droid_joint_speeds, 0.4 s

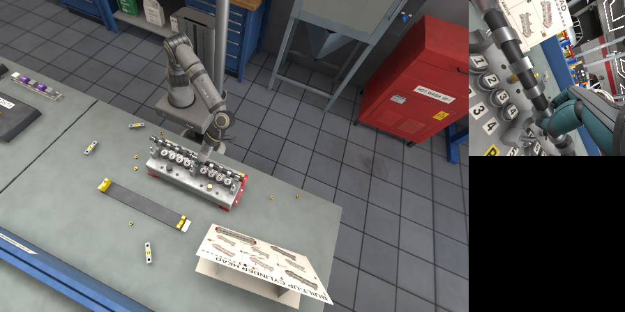R joints -38 22 22 94 -53 69 72, 405 299 182, 1 -34 -94, 100 1 0, 0, tips 14 31 103, 14 44 104, 6 38 53. Torso joints 563. Base. Camera 757 521 990, -47 -11 -87, -41 91 10

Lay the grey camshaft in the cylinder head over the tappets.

[-0.02, 0.08, -0.03, 0.11, -0.09, -0.13, 0.15, 1.00, 0.000, 0.000, 0.000, 0.000, 0.000, 0.000, 0.000, 0.000, 0.000, 0.000, 0.000, 0.000, 0.000]
